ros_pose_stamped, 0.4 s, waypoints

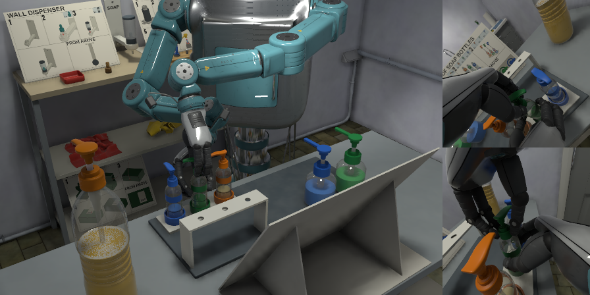R 599 -41 78, 64 45 -62, 54 -84 -4, 35, tips 15 21 124, 24 70 125, 6 72 125. L 602 -39 136, 0 0 -100, -79 -61 0, 14, tips 15 -31 124, 23 -60 125, 6 -60 125. Base. Camera 1510 220 707, -86 -19 -48, -21 98 -2
right_pose: {position: {x: 0.5986, y: -0.0413, z: 0.0782}, orientation: {x: -0.865, y: -0.246, z: -0.413, w: 0.142}}
right_gripper: {position: 0.0348}
right_thumb: {thumb_x: 0.0149, thumb_y: 0.0212, thumb_z: 0.1244}
right_index: {index_x: 0.0240, index_y: 0.0705, index_z: 0.1254}
right_middle: {middle_x: 0.0061, middle_y: 0.0716, middle_z: 0.1253}
left_pose: {position: {x: 0.6019, y: -0.0390, z: 0.1357}, orientation: {x: -0.897, y: 0.443, z: -0.002, w: 0.001}}
left_gripper: {position: 0.0143}
left_thumb: {thumb_x: 0.0145, thumb_y: -0.0307, thumb_z: 0.1241}
left_index: {index_x: 0.0228, index_y: -0.0596, index_z: 0.1249}
left_middle: {middle_x: 0.0061, middle_y: -0.0604, middle_z: 0.1252}
base: {forward: 0.0000, left: 0.0000, turn_left: 0.000}

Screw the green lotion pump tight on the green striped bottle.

right_pose: {position: {x: 0.5987, y: -0.0414, z: 0.0792}, orientation: {x: -0.865, y: -0.246, z: -0.413, w: 0.143}}
right_gripper: {position: 0.0166}
right_thumb: {thumb_x: 0.0173, thumb_y: 0.0479, thumb_z: 0.1164}
right_index: {index_x: 0.0225, index_y: 0.0580, index_z: 0.1224}
right_middle: {middle_x: 0.0059, middle_y: 0.0598, middle_z: 0.1213}
left_pose: {position: {x: 0.6019, y: -0.0390, z: 0.1337}, orientation: {x: -0.783, y: 0.622, z: 0.000, w: 0.001}}
left_gripper: {position: 0.0006}
left_thumb: {thumb_x: 0.0183, thumb_y: -0.0597, thumb_z: 0.1128}
left_index: {index_x: 0.0204, index_y: -0.0440, index_z: 0.1183}
left_middle: {middle_x: 0.0053, middle_y: -0.0464, middle_z: 0.1181}
base: {forward: 0.0002, left: 0.0000, turn_left: 0.000}
